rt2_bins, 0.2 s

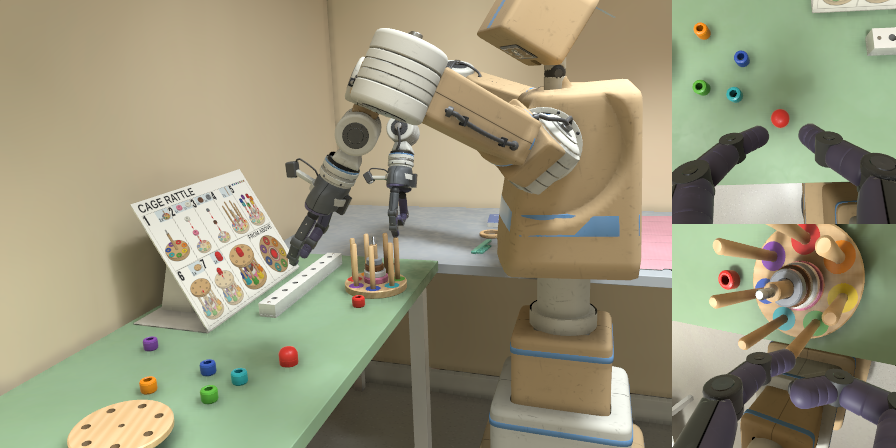R 367 -77 133, 1 37 -93, 0 -93 -37, 0, tips 0 1 145, 0 11 108. L 403 332 202, 50 0 -87, 0 -100 0, 22, tips 0 19 146, 0 -19 147. Base. Camera -51 1206 495, 39 -89 -24, -92 -39 -7

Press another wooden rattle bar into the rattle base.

0 129 127 136 128 128 128 255 128 128 128 128 128 128 128 128 128 128 128 128 209 128 128 128 128 128 128 128 128 128
